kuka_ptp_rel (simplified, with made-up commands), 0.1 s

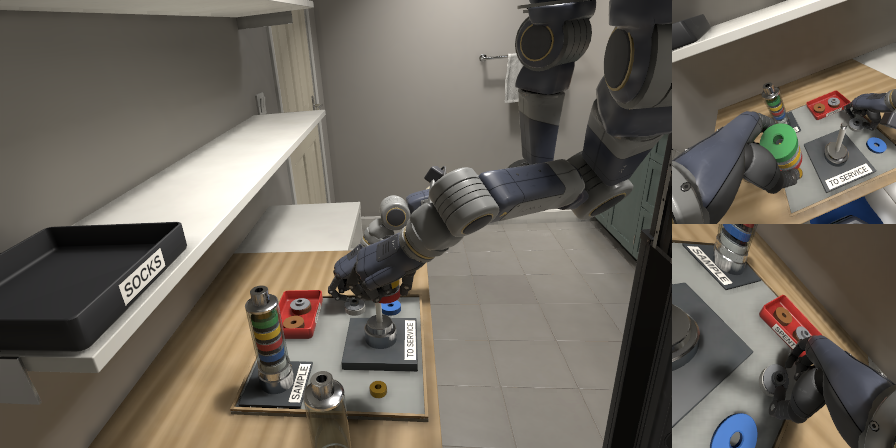R joints 45 9 -55 74 12 -43 -7, 499 -163 34, 0 0 -100, 97 23 0, 19, tips 18 23 107, 18 69 108, 6 44 65, -10 42 58, -22 41 53. L joints -90 43 115 122 0 -80 -33, 400 103 232, 0 -38 -93, -100 0 0, 41, tips 15 -17 124, 23 -73 125, 6 -74 125, -10 -43 56, -22 -42 51. Torso joints 756. Base. Camera 346 735 632, 18 -90 -40, -98 -15 -10

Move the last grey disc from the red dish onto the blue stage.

R: PTP_REL {A1 0.40, A2 2.27, A3 -1.95, A4 0.21, A5 2.07, A6 -1.17, A7 0.10}
R: GRIP(19.1)
R: SET_middle({middle_x 0.0, middle_y 0.3, middle_z 1.6})
R: SET_ring({ring_x 0.0, ring_y 0.1, ring_z 1.5})
R: SET_little({little_x -0.1, little_y -0.2, little_z 1.4})
L: PTP_REL {A1 0.03, A2 0.00, A3 -0.06, A4 -0.07, A5 -0.06, A6 0.04, A7 0.03}
L: GRIP(25.8)
